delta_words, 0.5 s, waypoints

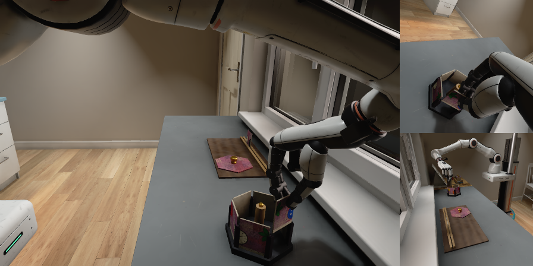R 183 275 422, -3 100 7, -54 -8 83, 0, tips 21 56 176, 33 75 178, 9 76 177, -14 61 80, -31 59 72. Base. Camera 1145, 1 32 95, 100 -2 0

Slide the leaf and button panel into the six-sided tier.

R down 9 tipaway 0t501510497i499493497m500494497r500500500l501500500
